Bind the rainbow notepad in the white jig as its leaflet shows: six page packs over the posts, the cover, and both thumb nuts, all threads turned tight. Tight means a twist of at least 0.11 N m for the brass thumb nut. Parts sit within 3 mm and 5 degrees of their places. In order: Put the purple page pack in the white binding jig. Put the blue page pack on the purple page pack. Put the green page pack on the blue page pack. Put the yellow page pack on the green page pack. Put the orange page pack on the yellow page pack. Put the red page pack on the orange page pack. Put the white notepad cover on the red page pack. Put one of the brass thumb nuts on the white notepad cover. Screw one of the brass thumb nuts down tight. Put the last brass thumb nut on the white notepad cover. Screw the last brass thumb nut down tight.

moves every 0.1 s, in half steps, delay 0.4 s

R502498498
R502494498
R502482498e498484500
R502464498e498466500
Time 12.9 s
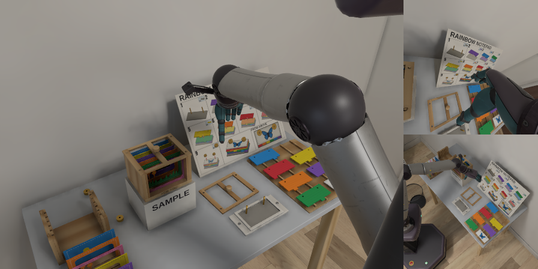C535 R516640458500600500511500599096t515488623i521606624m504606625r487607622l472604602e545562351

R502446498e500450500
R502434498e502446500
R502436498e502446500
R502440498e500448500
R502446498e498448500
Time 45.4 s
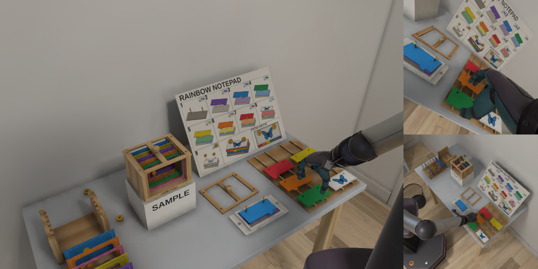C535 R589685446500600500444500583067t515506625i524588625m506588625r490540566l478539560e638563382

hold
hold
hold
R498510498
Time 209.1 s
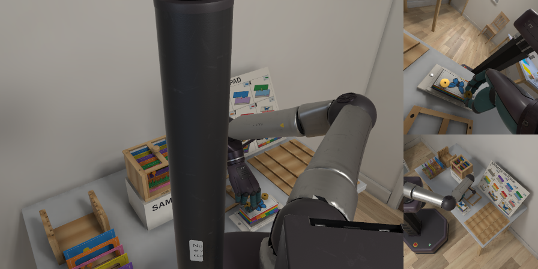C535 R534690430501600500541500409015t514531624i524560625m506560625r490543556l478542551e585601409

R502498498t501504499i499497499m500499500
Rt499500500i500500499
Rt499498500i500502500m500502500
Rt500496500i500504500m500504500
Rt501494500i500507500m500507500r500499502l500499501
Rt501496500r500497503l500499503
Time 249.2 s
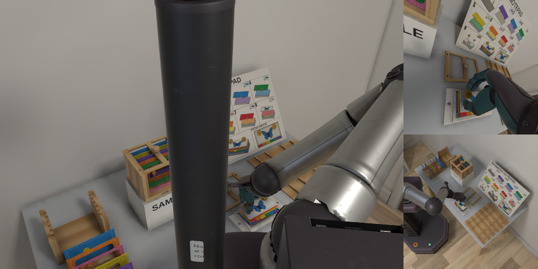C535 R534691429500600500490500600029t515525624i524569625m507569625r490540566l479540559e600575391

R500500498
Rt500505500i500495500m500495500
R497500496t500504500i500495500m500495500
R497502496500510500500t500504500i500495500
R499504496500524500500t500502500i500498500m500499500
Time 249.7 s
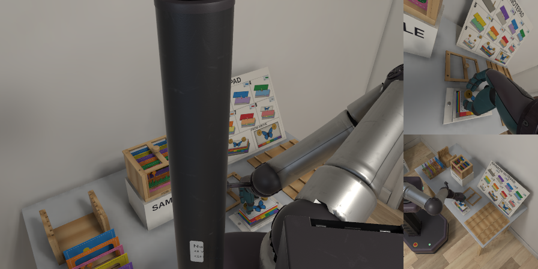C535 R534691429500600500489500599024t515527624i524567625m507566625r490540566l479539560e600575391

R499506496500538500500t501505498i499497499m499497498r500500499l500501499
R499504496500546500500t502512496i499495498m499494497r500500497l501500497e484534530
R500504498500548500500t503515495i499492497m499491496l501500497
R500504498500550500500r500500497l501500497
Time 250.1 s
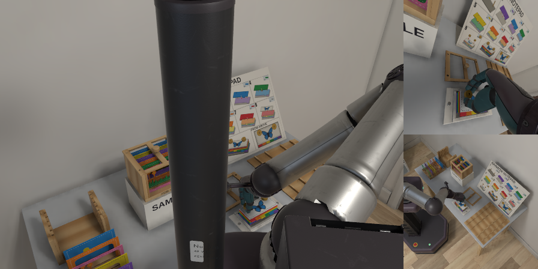C535 R534691429500600500492500600017t515531625i524562626m507563626r490540566l479539560e599576392

R502502498500548500500t505514496r500500497l501500497
R502502498500550500500m500491497e478534529
R501502496500550500500t507514496i498494498r500500497l500500498
R501502496500550500500
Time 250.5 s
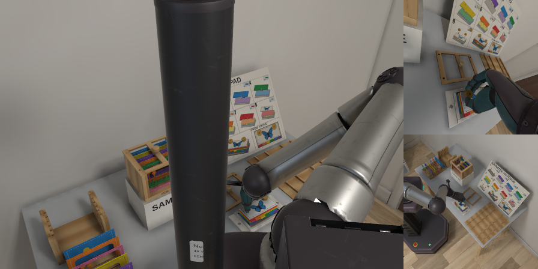C535 R534691429500600500515500599014t513533623i524561625m506563625r490540564l479539557e597580396

R501502496500548500500t508514496r500501497l500501498
R502502498500550500500e481536523
R501502496500550500500
R501502496500550500500t510514496i498493498r499501498l500501499
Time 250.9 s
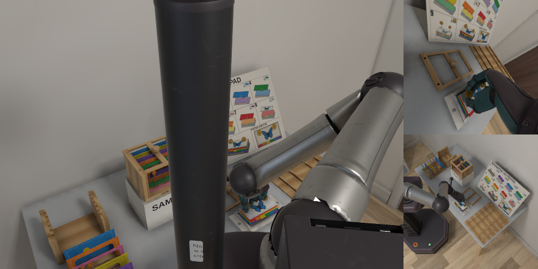C535 R534691429500600500545500589013t511533623i524560625m506562625r490540560l479539554e592586402

R501504496500550500500
R501502496498550500500
R501504496498550500500r500502499l500501499
R501504496498550500500e486534514
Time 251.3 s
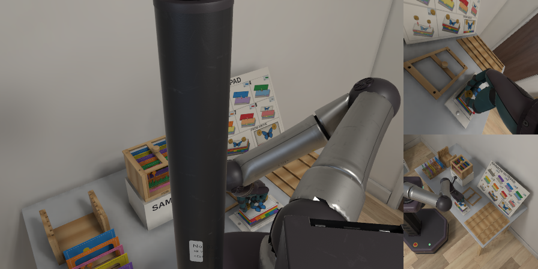C535 R534691429500600501565500576013t511533623i524560625m506562625r490541558l479540553e590590405

R501504496500550500500
R501504496500550500500
R501504496500550500500t510515495e479516513
R501504496498550500500e474500514
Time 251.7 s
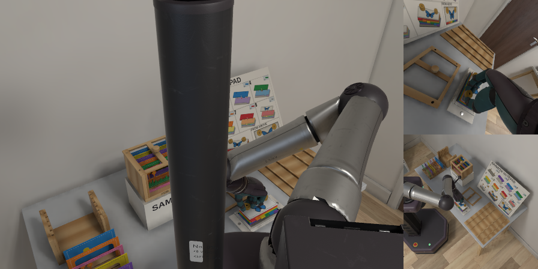C535 R534691429500600501586500551013t513533624i524560625m506562625r490542556l478541551e586595408

R501502494498542500500
R501502494t505515495
hold
hold
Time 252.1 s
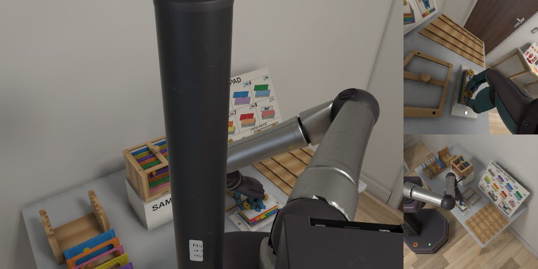C535 R534691429500600501596500528014t513533624i524560625m506562625r490543556l478542551e584598410

hold
Rt502508498i499496499m500496498
Rt500499500i500499500m500499500
Rt500498500i500502500m500502500
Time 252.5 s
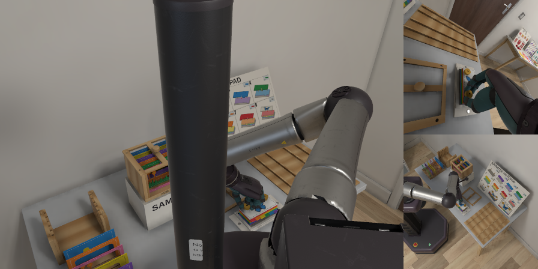C535 R534691429500600501599500511014t516532624i524560625m507562625r490543556l478542551e582597411

Rt501496500i500505500m500504500
Rt501491500i500511500m500510500r500499502l500499501
Rt500489500i500512500m500511500r500497503l501497503
Rt499489500i499512500m500510500r500499505l501498505
Rt498497500i499509500r500499503l500499503
R502498498t499501501m499504501r500500502l500500502
R502490498i499503501r500501503l500500502
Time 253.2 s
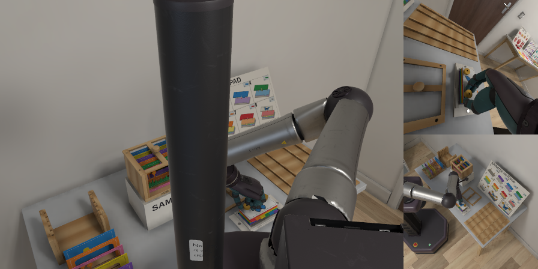C535 R534691429500600500599500511027t517526624i524567625m507568625r490542557l478541552e582597411

R502476498t500502500i500500501m500501501r500501504
R500460498i500496500m500498500e501466494
R501440494i501495500m501496500r500500502l501500502e496434488
R502418484r500499501e496418482
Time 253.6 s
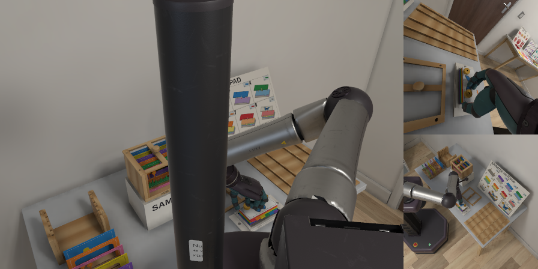C535 R534691429500600500599500510041t515520625i523577625m506575625r490541561l478539556e582597411

R502400471e496394470
R505390459i500499500m500499500r500499501l500500501e499384460
R506394453r500499501
R506406451
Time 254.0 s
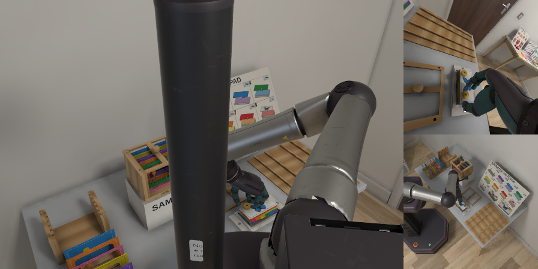C535 R534686428500600500599500510037t515522624i523574625m506574625r490542565l478539558e582592410

R504426457
R504448465e495440464
R503468477e486448472
R500482488
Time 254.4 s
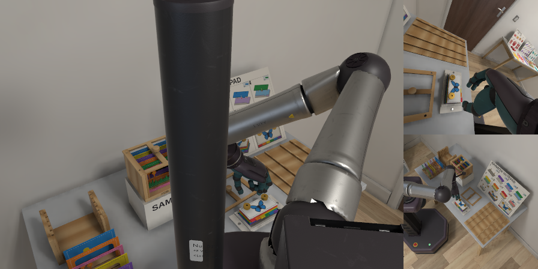C535 R534666422500600501599500510035t515522624i524572625m507572625r490540566l479539559e582570402

R501492494
hold
hold
hold
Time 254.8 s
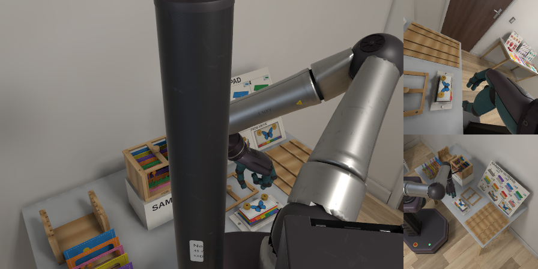C535 R535657416500600500599500510035t515522624i524572625m507572625r490540566l479539559e581561396

hold
hold
hold
hold
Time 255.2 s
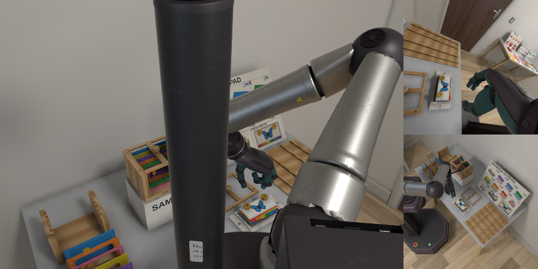C535 R535657416500600500599500510035t515522624i524572625m507572625r490540566l479539559e581561396

hold
hold
hold
hold
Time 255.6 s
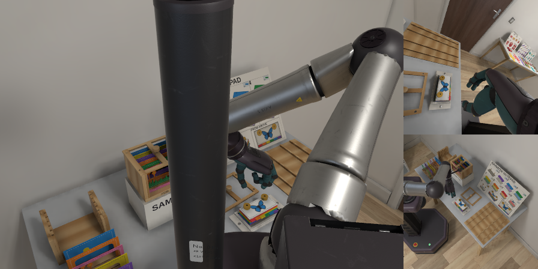C535 R535657416500600500599500510035t515522624i524572625m507572625r490540566l479539559e581561396

hold
hold
hold
hold
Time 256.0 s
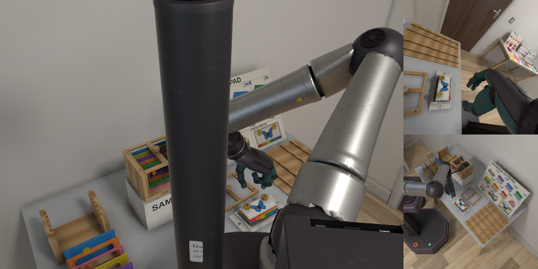C535 R535657416500600500599500510035t515522624i524572625m507572625r490540566l479539559e581561396

done
